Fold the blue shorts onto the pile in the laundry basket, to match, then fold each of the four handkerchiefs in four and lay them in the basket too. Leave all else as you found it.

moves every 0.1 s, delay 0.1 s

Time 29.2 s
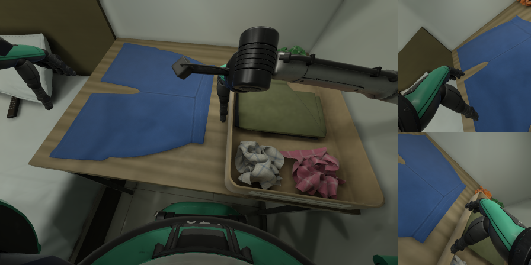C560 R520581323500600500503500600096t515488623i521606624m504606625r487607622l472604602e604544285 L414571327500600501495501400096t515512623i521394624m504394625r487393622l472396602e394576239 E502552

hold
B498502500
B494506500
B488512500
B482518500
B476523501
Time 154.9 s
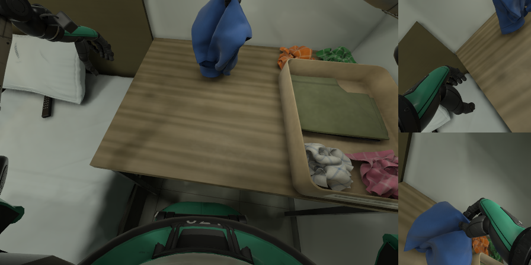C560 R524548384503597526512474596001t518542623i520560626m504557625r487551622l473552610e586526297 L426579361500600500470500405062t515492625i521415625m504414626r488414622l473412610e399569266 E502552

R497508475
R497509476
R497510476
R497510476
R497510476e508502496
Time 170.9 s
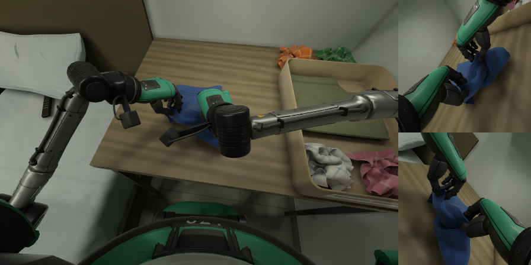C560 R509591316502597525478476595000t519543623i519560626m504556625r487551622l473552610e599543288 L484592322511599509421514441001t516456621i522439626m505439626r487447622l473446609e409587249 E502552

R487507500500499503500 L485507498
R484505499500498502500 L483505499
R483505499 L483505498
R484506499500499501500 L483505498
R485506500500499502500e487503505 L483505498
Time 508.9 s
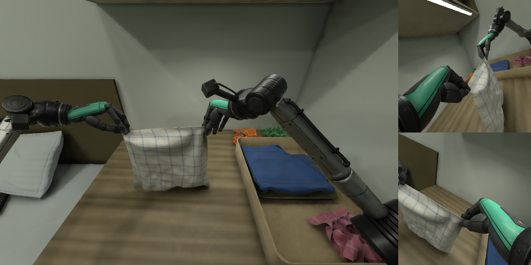C532 R509561350464592512482481596000t516546625i522554627m507551627r487547621l472549610e590571282 L447561349560579511433557452000t511454623i521451625m504447628r487453622l472451609e399575260 E500524

R500515477497500498500 L500515476
R500515477496500498500 L500515476
R500517477495500498500 L500517476
R499519477494500498500 L500519476
R500520477493500498500 L500520477
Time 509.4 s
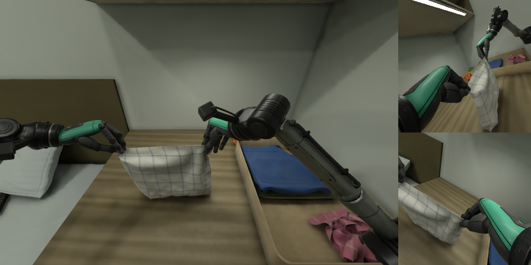C532 R509570337467594507482487598000t516546625i522554627m507551627r487547621l472549610e594576277 L447570337560579511433557452000t511454623i521451625m504447628r487453622l472451609e394579246 E500524

R500520477493500499500e507505491 L500520477
R500520477494500499500 L500520476
R500519477494500499500 L500520476
R500517480494500499500 L500518479
R500516483495500499500 L500516483
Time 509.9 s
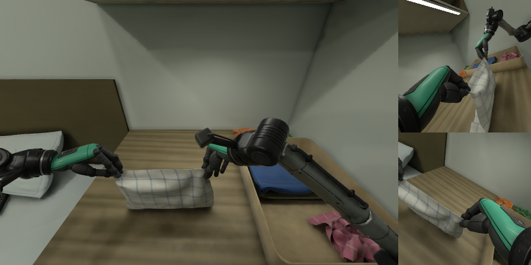C532 R509581325469595496482498598000t516546625i522554627m507551627r487547621l472549610e597579272 L447581324560579511433557452000t511454623i521451625m504447628r487453622l472451609e394584231 E500524

R500515485496500499500 L500514485
R500514485496500499500 L500514485
R500514485495500499500 L500514484
R500514486496499499500 L500514485
R500508491 L500509490
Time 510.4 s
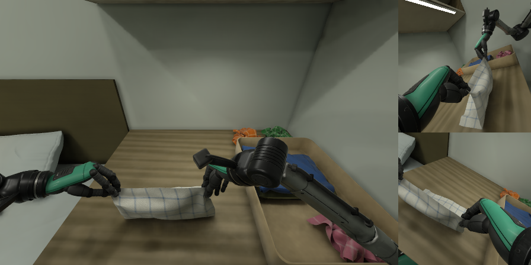C532 R509589316471595489482506598000t516546625i522554627m507551627r487547621l472549610e598582268 L447589316560579511433557452000t511454623i521451625m504447628r487453622l472451609e397587221 E500524

R500502497499500500500
R500500500
hold
hold
hold
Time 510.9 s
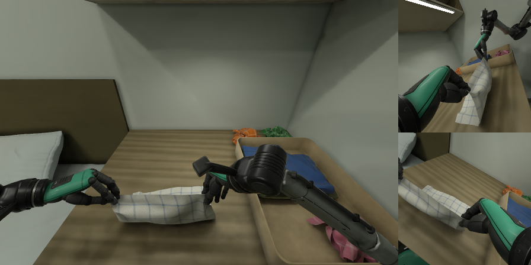C532 R509591314471595486482509598000t516546625i522554627m507551627r487547621l472549610e599583266 L447591313560579511433557452000t511454623i521451625m504447628r487453622l472451609e397588219 E500524

E500501
E500515
E500538
E500558
E500558
E500540
hold
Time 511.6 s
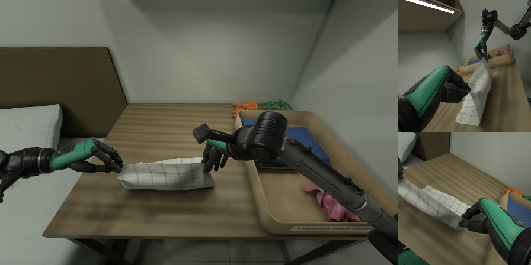C543 R510587316471595486482509598000t516546625i522554627m507551627r487547621l472549610e599579268 L447587315560579511433557453000t511454623i521451625m504447628r487453622l472451609e397584221 E500535

hold
hold
hold
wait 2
R502506498 L502507493
R503513495499499500500 L504515486
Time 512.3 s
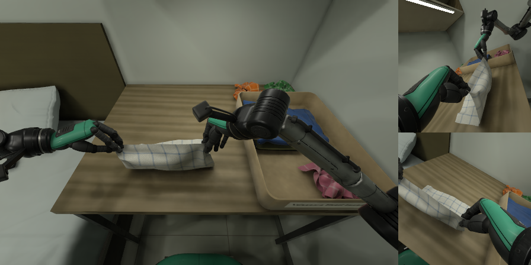C547 R510586317471595486482509598000t516546625i522554627m507551627r487547621l472549610e599578269 L447586316560579511433557453000t511454623i521451625m504447628r487453622l472451609e397583222 E500539

R504516494499498500500 L505519483
R505516494499498500500 L505519483e507503480
R505517494 L505520483e507502481
R504516496499499499500 L505518486e507502484
R502513506498498498500 L502514499e503503498
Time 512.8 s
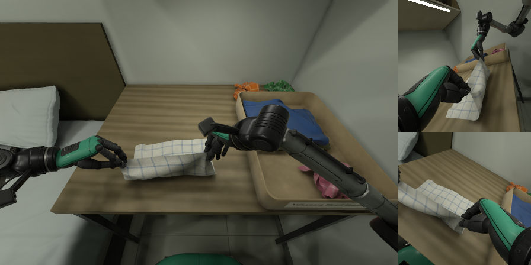C547 R512594314471595485480510597000t516546625i522554627m507551627r487547621l472549610e603579263 L449595308560579511433557453000t511454623i521451625m504447628r487453622l472451609e401585212 E500539

R500510517496497497500 L499509514e499503513
R498508523496497497500 L497506522e497503521
R497507525496497497500 L497505523e498502522
R498509524496498497500 L498507521e499502521
R499509523496499496500 L498508521
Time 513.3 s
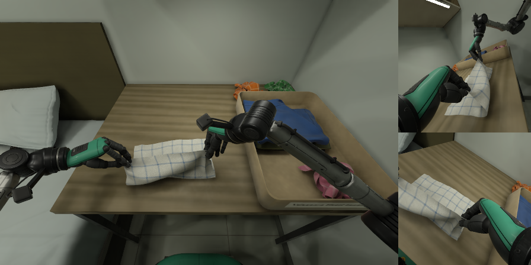C547 R511599322477595478476517596000t516546625i522554627m507551627r487547621l472549610e599579267 L449600314560579510433557453000t511454623i521451625m504447628r487453622l472451609e402586217 E500539

R499510522497500496500 L498509521
R498509523497500496500 L498509522
R498510523496500496500 L498509521
R498510523496499496500 L498509520
R499510520497500496500 L499509518
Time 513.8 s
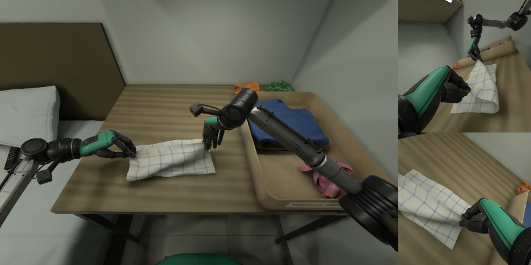C547 R511605334484594470476526594000t516546625i522554627m507551627r487547621l472549610e591578276 L448605326560579510433557453000t511454623i521451625m504447628r487453622l472451609e403588229 E500539

R499510516498501497500 L499509515
R499510514498501498500 L498510514
R498510514498501498500 L498510513
R498511514498502498500 L499510513
R499510514498502498500 L499509512
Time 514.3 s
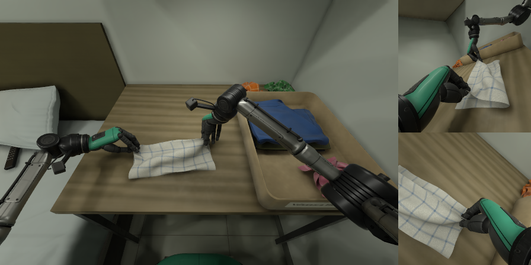C547 R510610343489593465478532592000t516546625i522554627m507551627r487547621l472549610e584576281 L447611334560579511433557453000t511454623i521451625m504447628r487453622l472451609e405589237 E500539

R500506509 L499505508
hold
hold
hold
R500503502499500499500 L499501502
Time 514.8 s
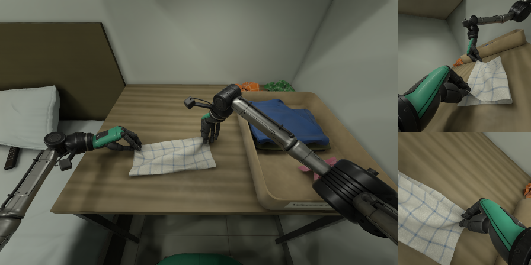C547 R509613346490593463480534592000t516546625i522554627m507550627r487547621l472549610e580575283 L447613338560579511433557453000t511454623i521451625m504447628r487453622l472451609e407589241 E500539

R500506506498499498500 L499502505
R500508508498499497500 L499501506
R499507507499499497500t504537479i496476489m498487492 L499501506t508469482i497521489
R500504505t502527486i497480491m498491494r500502500l500502500 L498500503t507477488i498514493m501512492r500498500l500498500
R500502503t500511495i498488496m498495497 Lt505492497i499505498m501506495r500497500l500497500
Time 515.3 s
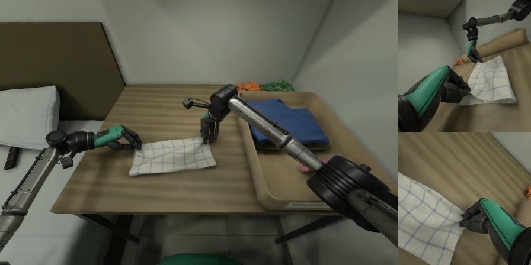C547 R509616349494592461480537591000t516546625i522554627m506550627r487547621l472549610e577574284 L447614340560579511433557452000t512454623i521451625m504447628r487453622l472451609e407589243 E500539

R500501503t499493500i498501499m499505499r500508500l500507500 L499499501t503509502i499492501m501496497r500492500l500492500
R500499504500500500500t499497500i498496499m499501499r500503500l500503500 L499499501t503506502i499497500m501501497r500496500l500496500
R501498503t499492499i498503498m500507499r500507500l500504499 L498499500t504512502i499491500m501497497r500491500l500493500
R500499503t501497499i499501498m500502499r500501500l500501500 L497499500t504507501i499495499m500499499r500497500l500497500
R500498505t501492499i499508497m500507500r500506500l500506500 L494498499t501509500i499492500m500493500r500492500l500493500
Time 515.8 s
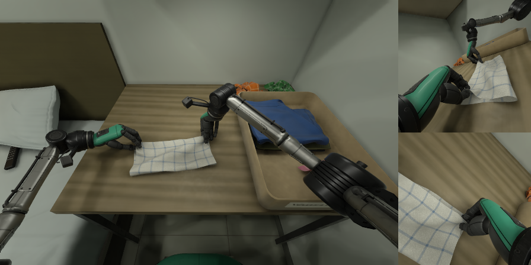C547 R509616351494592461480537591000t514540625i521553626m504553625r487553621l473554609e576573285 L446614340560579511433557452000t514461625i521446625m504445625r487446622l472444609e407589244 E500539

R500497508t501497500i500504500m500502501r500503500l500504500 L489497499t500502500i500498500m500498500r500498500l500497500
R500497510t500493501i500508501m500507501r500508500l500506500 L486497498t499505499i501494500m500493500r500493500l500492500
R499497510t500496500i501504501l500506500 L485497498t499501500i501498500m500497500r500497500l500497500
R499497510t500492500i501508500m500509499r500509500l500508500 L485497498t499505500i500495500m500494500r500494500l500494500
R500496508501499500500t500499500i500502501m500502500r500502500l500504500 L486496498t500502500m500497500r500497500l500498500
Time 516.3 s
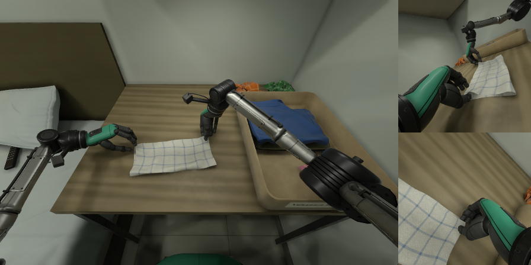C547 R509615355494592461480537591014t515532624i521561625m504561626r487562621l473562609e573571287 L440613340560579511433557452016t515469624i521438625m504438625r487437622l472435609e405588243 E500539

R499489503503494501500t500495500i500506500m500506500r501506500l500507500 L487490498499500502500t500504500i500496500m500496500r500496500l500496500
R499482498506489501500i500503500m500503500r501503500l500504500 L489484497498501504500t500502500i500498500m500498500r500498500l500498500
R499478496507487501500t500492500i500507500m500507500r500508500l500508500 L489481497497501505500t500503500i500497500m500498500r500498500l500497500
R499478495507486501500t500498500i500501500m500501500r500501500l500501500e513495500 L489481497496500505500t500503500m500498500r500498500l500497500
R498478495507486501500t500494500i500506500m500505500r500505500l500506500e513494500 L489481497496500505500i500498500r500498500
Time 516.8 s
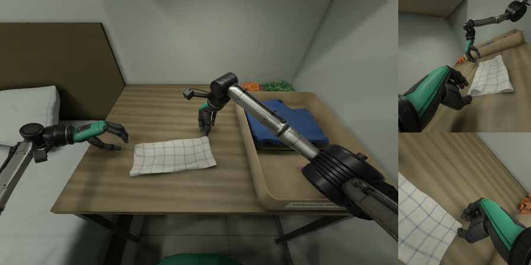C547 R509609356498594467468531590028t515525624i521568625m504569625r488569621l473571609e575570288 L433607338556582509430553451024t515473624i521433625m504433625r487433622l473431609e401584244 E500539

R498478495507486501500t500498500i500502500m500502500r500501500l500502500 L489481497497500505500t500503500i500498500m500497500r500498500l500498500
R498477495507486502500t500492500i500508500m500508500r500507500l500508500 L489480497497500505500r500498500
R500478495506487502500 L489482497497500504500m500499500l500499500e488486500
R500487496504492501500r500505500 L493488498498500503500
R500495499 L498496499499500501500
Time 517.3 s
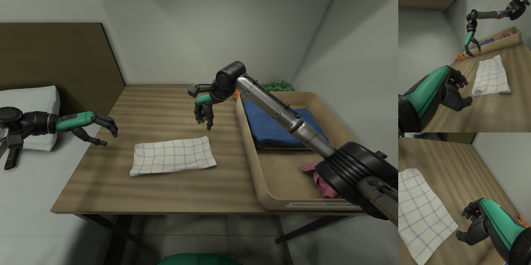C547 R508597354503598480445518582044t515518624i521576625m504576625r488576621l473579609e581567288 L427597337549587503426543448031t515476624i521430625m504430625r487430622l473428609e395578244 E500539

hold
hold
hold
hold
R495502496501494501500i500501500m500501500r500501500l500501500
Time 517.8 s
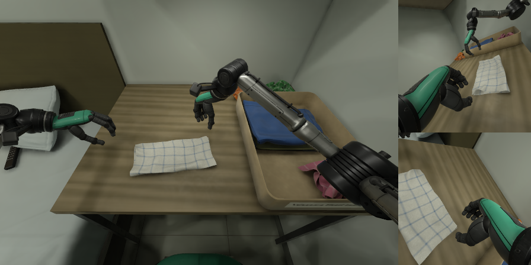C547 R508596354503598481444517581047t515516624i521578625m504578625r488578621l473580609e581567288 L427596336548588503426542448031t515476624i521430625m504430625r487429622l473428609e394577244 E500539

R489504492502488502500t500499500r500502500
R487505489502485502500m500501500l500501500
R487505489502485502500t500498500i500502500m500502500r500502500l500502500
R487506490503485502500
R487506490502486502500t500498500i500502500m500502500r500502500l500502500
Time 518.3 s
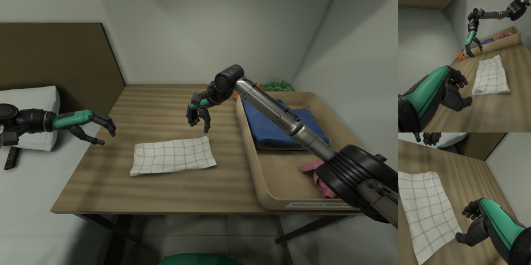C547 R503598350504599485426513567050t515514624i521579625m504580625r488580621l473582609e581569287 L427596336548588503426542448031t515476624i521430625m504430625r487429622l473428609e394577244 E500539

R488505490502486502500
R488505490502486502500t500498500i500502500m500502500l500501500
R487505490503485502500m500501500r500501500
R487505490503485502500t500498500i500502500m500502500r500502500l500502500
R487505489502486502500
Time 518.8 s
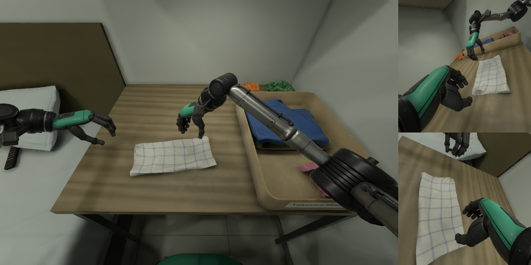C547 R496601345503600491411507545055t515512624i521582625m504582625r487582621l473584609e579571286 L427596336548588503426542448031t515476624i521430625m504430625r487429622l473428609e394577244 E500539

R488505490502486502500t500498500i500502500m500502500r500502500l500502500
R488505490502486502500i500501500
R487505490502486502500t500498500i500502500m500502500r500501500l500501500
R487505490503485502500i500501500m500501500r500501500
R488505490503485502500t500498500i500502500m500502500r500502500l500501500
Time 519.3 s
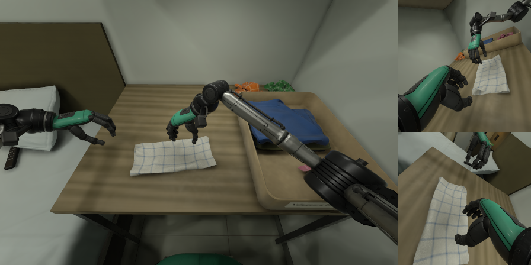C547 R489604340502600496402503520059t515510624i521584625m504584625r487584621l473587609e576572286 L427596336548588503426542448031t515476624i521430625m504430625r487429622l473428609e394577244 E500539

R488504490502486502500m500501500
R488505490502486502500
R489511492501488501500
R491518494500490501500
R491520495500491502500
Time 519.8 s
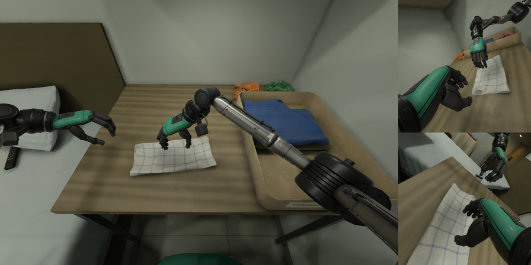C547 R483609335500600500400500496062t515508624i521585625m504585625r487586621l473588609e571574286 L427596336548588503426542448031t515476624i521430625m504430625r487429622l473428609e394577244 E500539

R492519496500492502500
R495514497500495501500
R499509499
R500506499
R500505499
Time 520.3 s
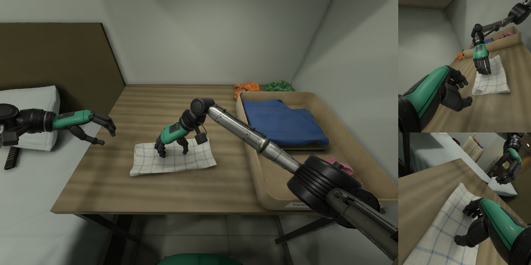C547 R480617334498600500401498486062t515508624i521586625m504585625r487586621l473588609e568576285 L427596336548588503426542448031t515476624i521430625m504430625r487429622l473428609e394577244 E500539

R500503500
Rt501500500
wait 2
R501502500500500499500
Rt500501500i500499500r500497500l500498500
R500503500t500507500i500497500m500498500r500494500l500494500
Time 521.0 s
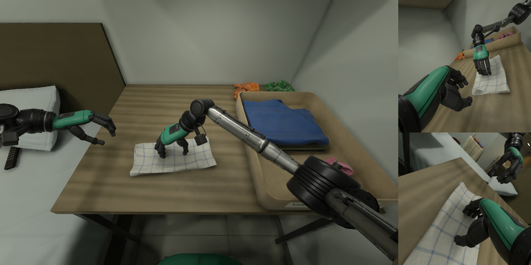C547 R480617334498600500401498486062t515508624i521586625m504586625r487586621l473588609e567576285 L427596336548588503426542448031t515476624i521430625m504430625r487429622l473428609e394577244 E500539

Rt501512500i500494500m500497500
Rt501516499i500492500m500496500r500496500
Rt501517499i500492500m500494500r500497500l500498500
Rt501513498i500493499m500494499r500495500l500496500
Rt500507499m500494499r500495500l500495500
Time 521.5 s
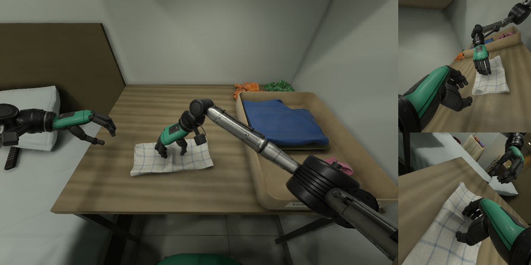C547 R480617334499600500401499486045t515520624i521578625m504582625r487580621l473582609e567576285 L427596336548588503426542448031t515476624i521430625m504430625r487429622l473428609e394577244 E500539

Rt500499500i500498500m500497500r500498500l500497500
Rt499492502i500503501m500500501r500502500l500502500
Rt499489502i500505501m500502501r500504500l500505500
Rt499488501r500504500
Rt500488500i500504500m500502500
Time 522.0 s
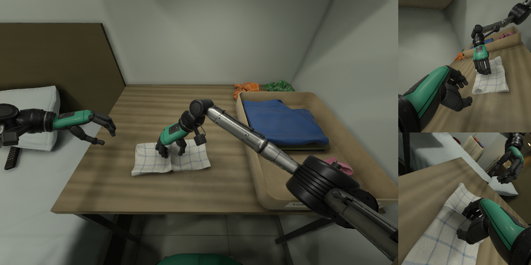C547 R480617334498600500401498486039t515523624i521577625m504578625r487578621l473580609e567576285 L427596336548588503426542448031t515476624i521430625m504430625r487429622l473428609e394577244 E500539

R502503500t500489500
Rt500491500i500501500
Rt500498501r500498500l500498500
Rt500507500i500497500m500499500r500494500l500494500
Rt501515499i500493500m500497500
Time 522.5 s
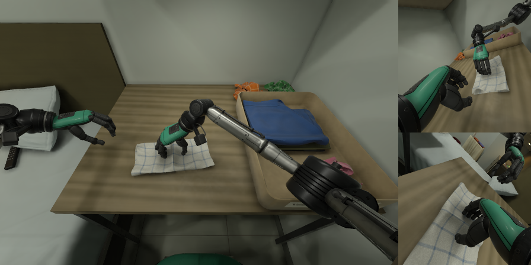C547 R480617334499600500401499486052t515512624i521580625m504579625r487580621l473582609e567576285 L427596336548588503426542448031t515476624i521430625m504430625r487429622l473428609e394577244 E500539

Rt502522496i500490498m500495499
Rt502525495i499488498m500493499r500498500l500498500
Rt501516496i500490498m500493499r500496500l500496500
Rt500503500i500495500r500495500l500495500
Rt499497502m500497501r500495500l499495500
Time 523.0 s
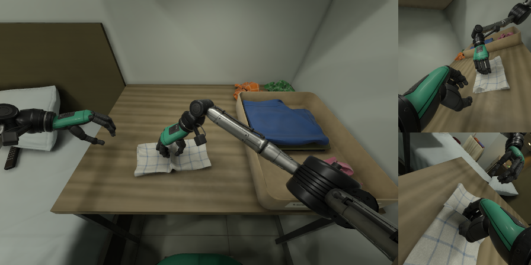C547 R480618334498600500401498486018t517538620i521568624m504572624r487573621l473575609e567576285 L427596336548588503426542448031t515476624i521430625m504430625r487429622l473428609e394577244 E500539

Rt499492503i500502501m500500501r500498500l499498500
Rt499488503i500505501m500502501r500503500l500503500
Rt499486502i500507501m500503501r500505500l500505500
Rt499487502i500507501m500503501r500505500l500505500
Rt500488502i500505501m500503501
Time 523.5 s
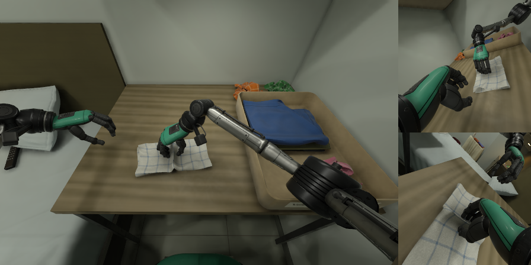C547 R480617334498600500401498486027t515529623i521570625m504571625r487572621l473574609e567576285 L427596336548588503426542448031t515476624i521430625m504430625r487429622l473428609e394577244 E500539

Rt500489502i500504501m500503501
Rt500490501
Rt500497500i501500500m500501500r500497500l500497500
Ri500497500m500498500r500498500l500498500
Rt500504499i500496499r500496500l500496500
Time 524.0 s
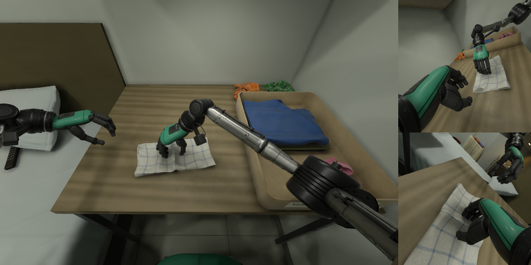C547 R480617334499600500401499486040t515519624i521575626m504574625r487574621l472576609e567576285 L427596336548588503426542448031t515476624i521430625m504430625r487429622l473428609e394577244 E500539

Rt501511499i500494499m500497500r500496500l500496500
Rt501517497i500491498m500496499r500496500
Rt501516497l500497500
Ri500494499m500495499r500497500l500497500
Rt500503500i500498500r500496500l500496500
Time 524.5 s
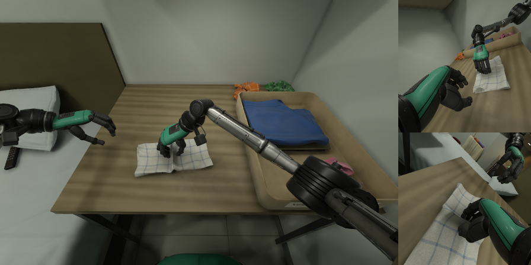C547 R480618334498600500401498486020t516534622i521566624m504570624r487568621l472571609e567576285 L427596336548588503426542448031t515476624i521430625m504430625r487429622l473428609e394577244 E500539

Rt500497501
Rt499495502i500501501m500499501r500497500l500497500
Rt499495502r500498500l500497500
Rt499495502r500498500
Rm500499500r500498500l500498500
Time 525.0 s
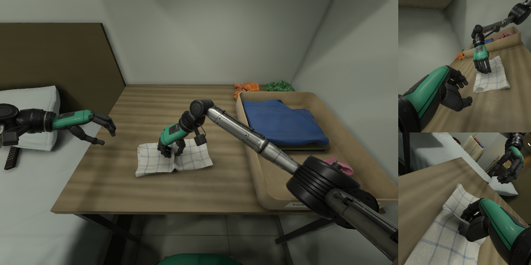C547 R480617334498600500401498486018t515533623i521564625m504567625r487563621l472565609e567576285 L427596336548588503426542448031t515476624i521430625m504430625r487429622l473428609e394577244 E500539

Rm500499500
Ri500501500r500501500l500501500
Rt500495501i500501501r500503500l500503500
Rr500504500l500504500
Rt500496501i500500501m500498501r500501500l500502500
Rt500501500m500500501r500497500l500497500
Rt500508498i500496499m500498499r500496500
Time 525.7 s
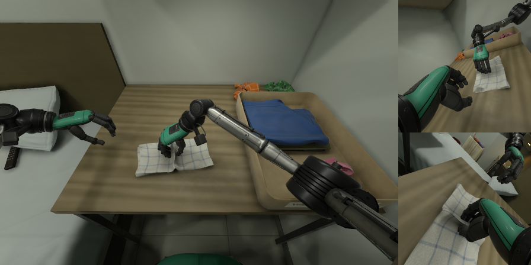C547 R480617334498600500401498486019t515531624i521564625m504566625r487565621l472567609e567576285 L427596336548588503426542448031t515476624i521430625m504430625r487429622l473428609e394577244 E500539

Rt501513497i500494498m500497499r500496500l500496500
Rt501513497i500493498
Rt501514495i499492498m500496499
Rt502514494i499491497m500495498r500498500l500498500
Rt502514494i499490497m500495499
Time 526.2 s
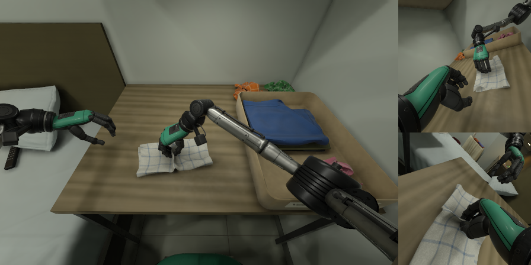C547 R480618334498600500401498486002t516545620i521560624m504563624r487561621l472563609e567576285 L427596336548588503426542448031t515476624i521430625m504430625r487429622l473428609e394577244 E500539

Rt502515493i500488496m500495498r500498500l500498500
Rt503520490i500485494m500494498
Rt503521489i499484494m501493498r500498500l500498500
Rt504522488i499483493m501492497
Rt504523488i499482493r500498500
Rm500492497l500499500
Rt503523487m500491497l500499500
Ri497481493r500498500l500498500
Rt503524487
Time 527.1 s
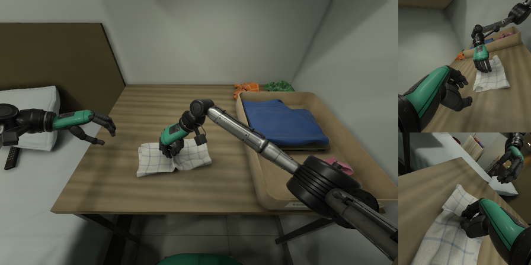C547 R480617334498600500401498486000t516547620i522559625m504560625r487556622l473558609e567576285 L427596336548588503426542448031t515476624i521430625m504430625r487429622l473428609e394577244 E500539

Rm500491496
Rt504525486i499480492m500490496r500498500l500499500
Rl500499500
hold
Rl500499500
hold
R501499499
R500495499
R500490500t504526486
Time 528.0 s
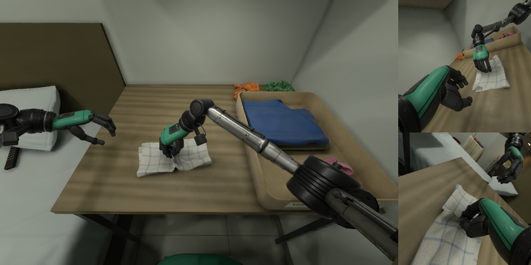C547 R480617334499600500401499486000t516546621i523559625m504559625r487554622l473556609e567576285 L427596336548588503426542448031t515476624i521430625m504430625r487429622l473428609e394577244 E500539

R500487500
R500484500i497480491m501490496r500499500
R500481500l500499500
R500478500t505523486r500499500
R500478500i494481492r500499500e503490506
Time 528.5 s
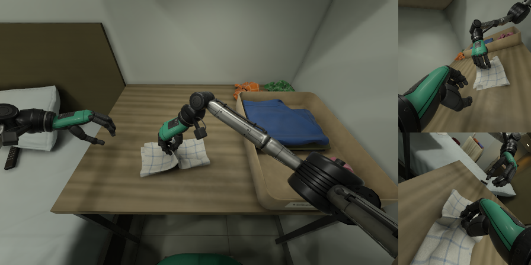C547 R480610334499600500401499486000t515550620i526557625m504559625r487554622l473556609e568574287 L427596336548588503426542448031t515476624i521430625m504430625r487429622l473428609e394577244 E500539

R500478501m501489495l500499500
R500479500
R500484500i497480491
Rt507523487
hold
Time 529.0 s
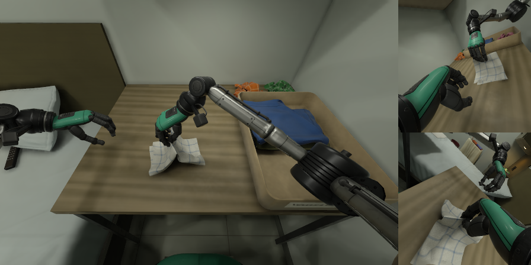C547 R480600334499600500401499486000t512550620i521558625m504559625r487553622l473554609e568570289 L427596336548588503426542448031t515476624i521430625m504430625r487429622l473428609e394577244 E500539

Rr500499500
Ri501479491
R500498500500501500500
R501490499500504500500
R502482499500507500500m501487494
